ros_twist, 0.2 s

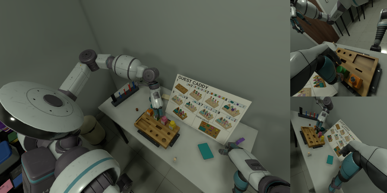R 454 -566 1065, 0 1 -100, 83 56 0, 119, tips 21 -14 152, 30 130 154, 6 130 155. L 591 -122 914, 0 2 -100, 56 83 2, 36, tips 21 -30 153, 34 -86 155, 9 -86 154. Camera 221 -454 1634, 45 50 -74, 63 -76 -13

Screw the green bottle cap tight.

right_twist: {linear: {x: 0.000, y: 0.000, z: 0.000}, angular: {x: 0.00, y: 0.00, z: 0.00}}
right_gripper: {position: 0.119}
right_thumb: {thumb_x: 0.000, thumb_y: 0.000, thumb_z: 0.000}
right_index: {index_x: 0.000, index_y: 0.000, index_z: 0.000}
right_middle: {middle_x: 0.000, middle_y: 0.000, middle_z: 0.000}
left_twist: {linear: {x: -0.005, y: -0.001, z: -0.002}, angular: {x: 0.00, y: -0.01, z: 1.53}}
left_gripper: {position: 0.037}
left_thumb: {thumb_x: 0.000, thumb_y: 0.000, thumb_z: 0.000}
left_index: {index_x: 0.000, index_y: 0.000, index_z: 0.000}
left_middle: {middle_x: 0.000, middle_y: 0.000, middle_z: 0.000}
